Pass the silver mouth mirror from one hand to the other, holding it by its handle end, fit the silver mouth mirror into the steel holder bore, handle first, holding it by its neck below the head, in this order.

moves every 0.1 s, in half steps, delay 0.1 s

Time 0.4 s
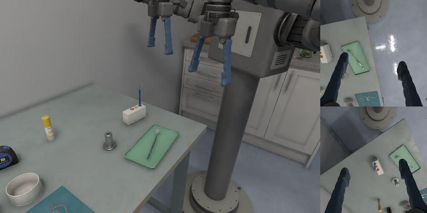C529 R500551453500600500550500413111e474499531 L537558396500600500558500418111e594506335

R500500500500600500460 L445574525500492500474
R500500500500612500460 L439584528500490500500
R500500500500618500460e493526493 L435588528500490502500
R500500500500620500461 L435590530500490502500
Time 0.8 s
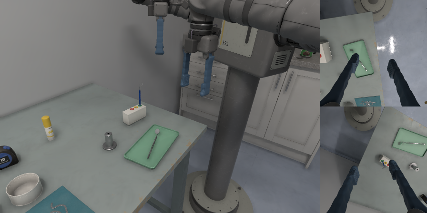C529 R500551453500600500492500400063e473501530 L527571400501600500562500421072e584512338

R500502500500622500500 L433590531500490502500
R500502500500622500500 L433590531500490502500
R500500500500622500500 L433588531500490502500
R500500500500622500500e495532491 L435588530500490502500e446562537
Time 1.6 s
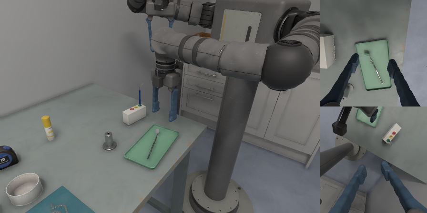C529 R500551453500600500400500506036e471512527 L503603411501600500571499430072e562534352

R500500500500542500500 L477530509
R500500500500520500500
hold
hold
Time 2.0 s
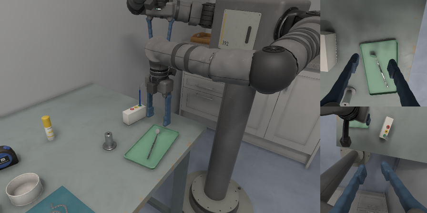C529 R500551453500600500403500525036e471513526 L500607412501600500572499431072e559536354

hold
L498502498500500502462
L498506496
L497522494
L497540494
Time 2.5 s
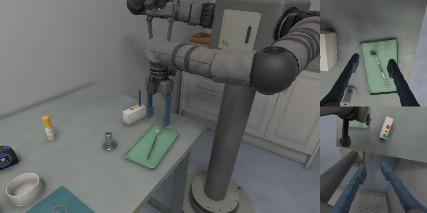C529 R500551453500600500403500525036e471513526 L500608412500600500572500431051e560536354

L497556494
L498560498
L500554500
L500540500e505530505
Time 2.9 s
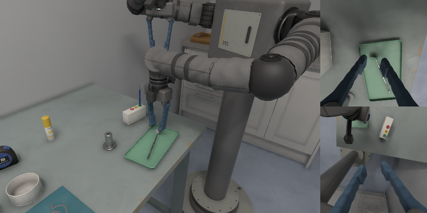C529 R500551453500600500403500524036e471513526 L499616411500600500573500431034e560541355

L500522500
hold
hold
hold
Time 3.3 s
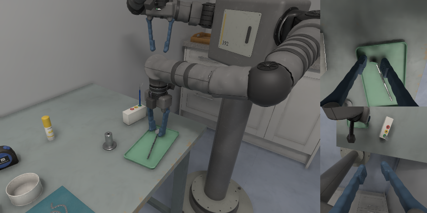C529 R500551453500600500403500524036e471513526 L499621411500600500572500431034e561544355

L500500500500500500466
hold
hold
hold
hold
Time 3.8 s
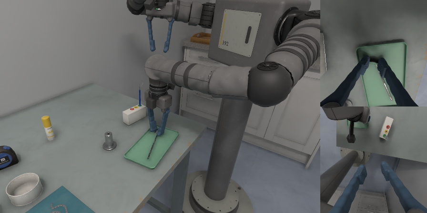C529 R500551453500600500403500524036e471513526 L499621411500600500573500431020e561544355

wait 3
L500496500
L500492498
L497488492
L494488483
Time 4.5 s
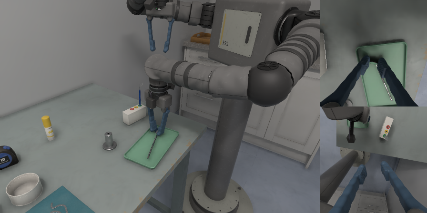C529 R500551453500600500403500524036e471513526 L499621411500600500572500431020e561544355

L483490460496498500500
L474494437494498501500
L468498419492498501500
L468500417492498501500
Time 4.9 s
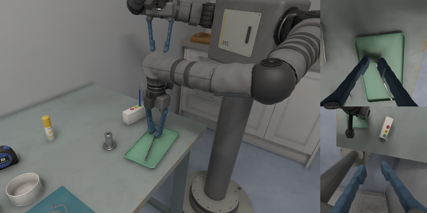C529 R500551453500600500403500524036e471513526 L496619403500600498573499432020e562541353

L474504437492498503500
L483508460
L492510483
L497510492498500500500
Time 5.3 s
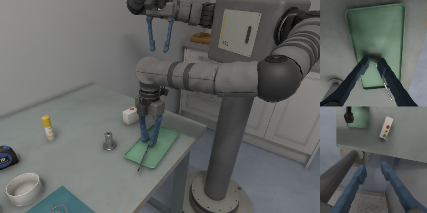C529 R500551453500600500403500524036e471513526 L492620393499600494574497432020e562540353

hold
L500504500500500500514
hold
hold
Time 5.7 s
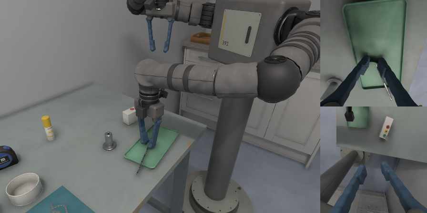C529 R500551453500600500403500524036e471513526 L492621392499600494574497432020e562540353

hold
hold
hold
hold
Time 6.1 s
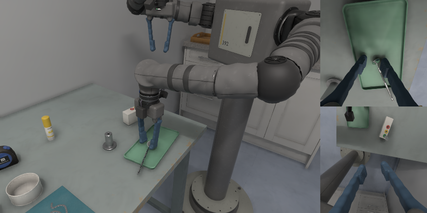C529 R500551453500600500403500524036e471513526 L492621392499600494574497432034e562540353

hold
L500488500
L500474500
L500458498498498500500
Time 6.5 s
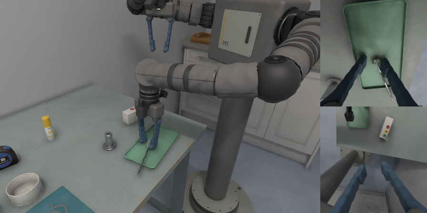C529 R500551453500600500403500524036e471513526 L492620392499600494574497432034e562540353

L499452492496496502500e501476494
L496460480493490505500
L494472465487482508500
L490486451481474510500
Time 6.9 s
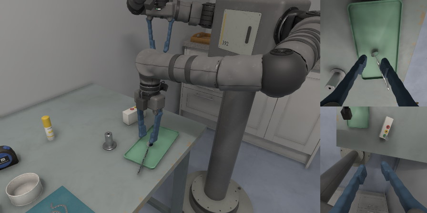C529 R500551453500600500403500524036e471513526 L491613390497600491576496435034e563536351

L489494443477470513500
L489498441476468515500
L488498439474468515487
L490498439474468515500
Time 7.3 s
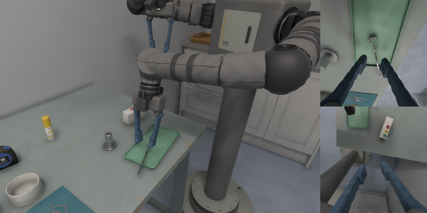C529 R500551453500600500403500524036e471513526 L489611380492597477587495451034e563534351

L490498439476468515500e491476505
L491498441476470515500e487468508
L489496445477472513500e483464512
L493498457483478510500e485472512
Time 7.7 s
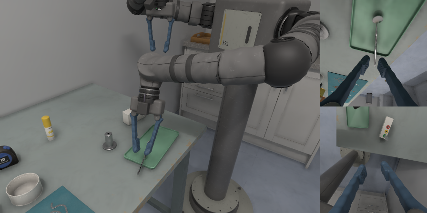C529 R500551453500600500403500524036e471513526 L488611369489591460595498470021e562530351

L494498470489484507500e487480510
L498500484
L499500494496496502500
hold
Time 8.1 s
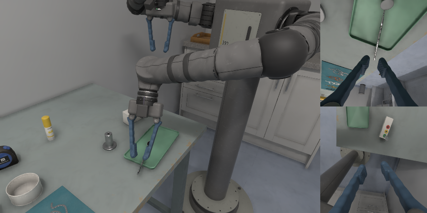C529 R500551453500600500403500524036e471513526 L487611364490588453598500479021e560526353

hold
hold
L501506496
L501512492500498498500e496496502
L502524484500496498500e495496505
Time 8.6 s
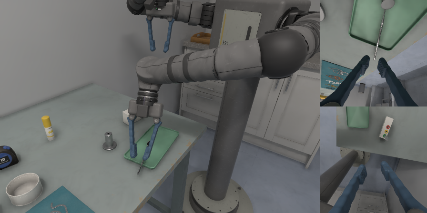C529 R500551453500600500403500524036e471513526 L487611364489587453598500479021e560526353

L500530480500496500500e495504505
L497536478
L498538480
L496532482
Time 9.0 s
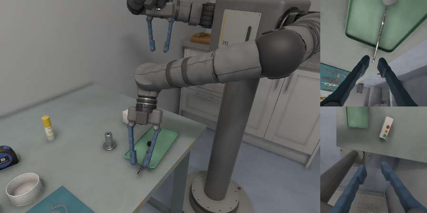C529 R500551453500600500403500525036e471513526 L487616361491588452598500481021e560527353

L499522488
L499512492
hold
hold
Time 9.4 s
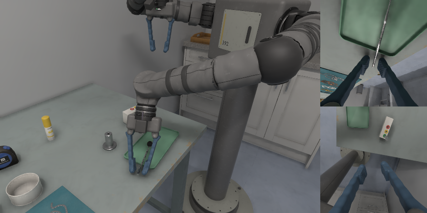C529 R500551453500600500403500524036e471513526 L486620358491588453598500481021e560530353

hold
L500500502500500500479
hold
hold
hold
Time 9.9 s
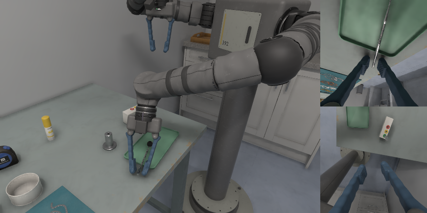C529 R500551453500600500403500524036e471513526 L486621358491588452598500481005e560530353

hold
hold
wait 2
R497502494498502502500 L500486500
R494504487495506505500 L498468500502500500500
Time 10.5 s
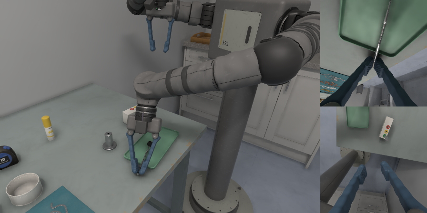C529 R500551453500600500403500525036e471513526 L486621359491587452598500481004e560530353

R487506475491512509500 L498440502508498501500
R481508464486516514500 L495422505516494502500
R476512455484520516500 L489420511527490505500
R476512451482522518500e497522478 L484436518535488504500
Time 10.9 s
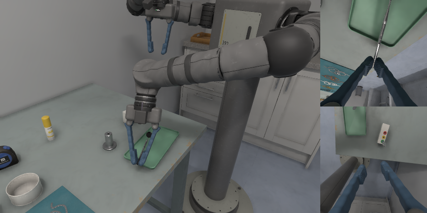C529 R497553447493599493406495533036e470515524 L485608359491591460599503484004e563523351

R474512451480522519500 L479460525539488505500
R474512451480522519500 L475480529541488507500
R474512451480522519500e500508482 L474494532541486509500
R473512449480522519500e502496482 L474498532543486509500
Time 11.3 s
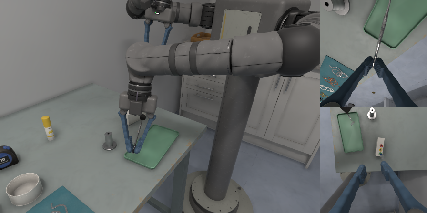C529 R493555439482597484411490545036e470518521 L482603364490597479599508492004e565523349

R474512451480522519500e501496480 L474498532543486509500
R474512451480522519500e501494480 L474498532543486509500
R474512451480522519500e503488477 L472498532541486507500
R474510451480522519500e505482475 L472496532541486507500
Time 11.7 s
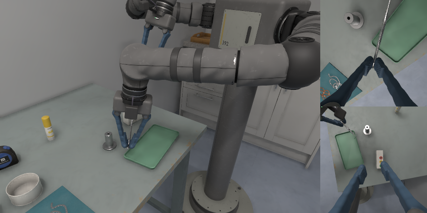C529 R487557429466591476421487560036e471517516 L477603370486599507599514506004e567531347

R474510451480522519500e505478473 L472496532541488509500
R474510451480522519500e506478469 L474498532543486509500
R474510453480522519500e508476467 L473496530543486509500
R474512453480522519500e509474463 L472496532543486509500
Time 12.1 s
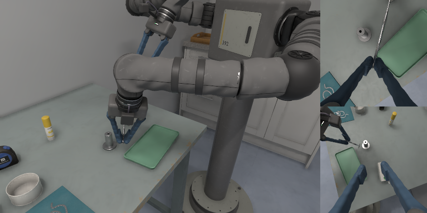C529 R483559421455585472431486571036e471514513 L472602375481594528598515516004e568536348

R474512453480522519500e513472458 L472496532541486509500
R474510451480522519500e514472454 L472496532541486509500
R474510453480522519500e518472449 L472494532543486507500
R474510453482522518500e519472445 L472494532543486509500
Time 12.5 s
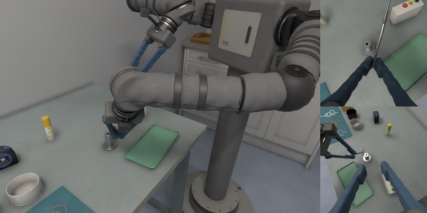C529 R478561412440574470445488582036e474508503 L467601381472581552595513529004e568546349

R474510453482522518500e525468440 L472494532543486509500
R474510453482522518500e530460436 L471494530541486509500
R474510455480522519500e538454433 L471494530541486509500
R474510455480522519500e544456430 L471494530541486507500
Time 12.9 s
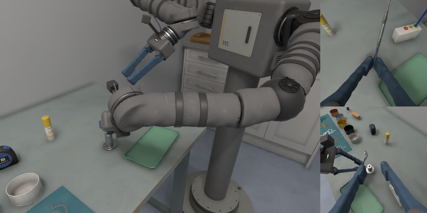C529 R474563404429564471456491589036e478503495 L462600386465566566592509539004e568552352

R476510455482522518500e545464428 L473494528541486507500
R479508458484520516500e546474430 L475494523539486507500
R484506468485516512500e537482445 L480496519531490506500
R487504477489510509500e528488462 L488496514521492503500
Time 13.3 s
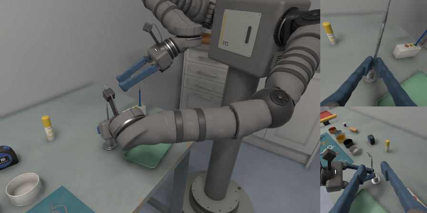C529 R469565396418552476470498595036e487496479 L457599391456545578588502548004e567561357

L493498509510496503500
hold
hold
R500498500500500500500
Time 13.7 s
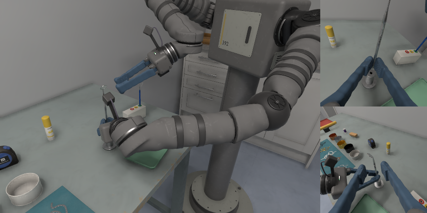C529 R468565394417550476472500596036e489495477 L456599393454541579587500550004e567563358

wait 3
R494506499
R486510498e502498498
R469520496e504498498
R459524491e503498496
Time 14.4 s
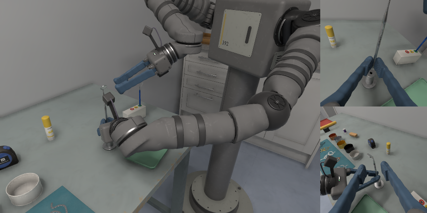C529 R467566394417550476472500596036e489495477 L456599393454541579587500550004e567563358

R450530488e503504494
R450530486e503506492
R460526489e505504491
R473518491e503502494
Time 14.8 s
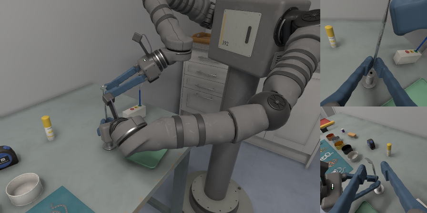C529 R458571392417550476473500596036e490496475 L456599392454541579587500550004e567563358

R485508496e501500496
hold
hold
R500500500
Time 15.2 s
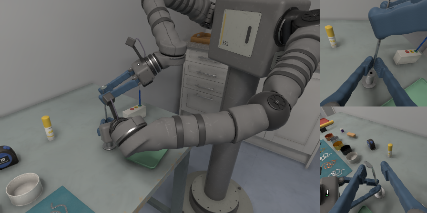C529 R455573391417550476473500596036e491496475 L456599392454541579587500550004e567563358

R500500500500500500464
hold
hold
hold
hold
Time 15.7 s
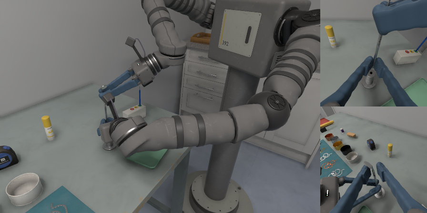C529 R455573391417550476473500596005e491496475 L456599393454541579587500550004e567563358

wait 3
L500500500500500500540
L500500500500500500540
L500500500500500500540
L500500500500500500540
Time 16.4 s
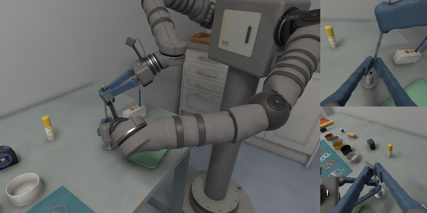C529 R455573391417550476472500596004e490496475 L456599393454541579587500550004e567563358

L500500500500500500529
hold
hold
L500498498
L505494491
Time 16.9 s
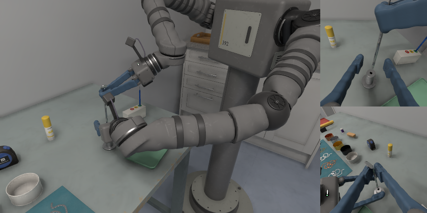C529 R455573391417550476473500596004e491496475 L456599393454541579587500550050e567563358

L513488478
R500506500 L523480461
R500518498 L530474448
R500524498 L530472446
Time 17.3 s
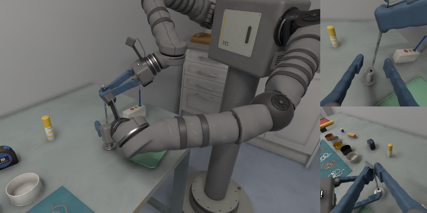C529 R455573391417550476472500596004e490496475 L458597389454541579587500550050e569562356

R500522498 L525478457
L517486474
R500506500
L501496496
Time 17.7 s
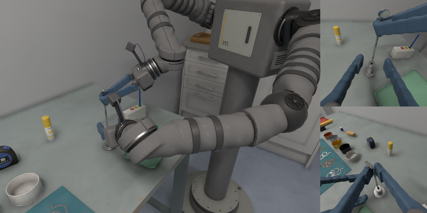C529 R455577391417550476473500596004e490498474 L463593381454541579587500550050e573560352

L500498500
hold
hold
R500502500
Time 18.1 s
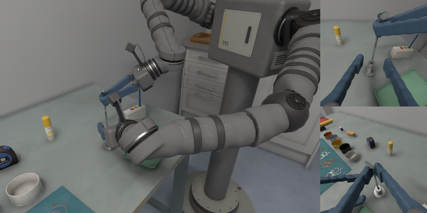C529 R455577391417550476473500596004e490498473 L463593381454541579587500550050e573559351

R500504498502500500500
R500508498
R500510500
R500512500502500502500
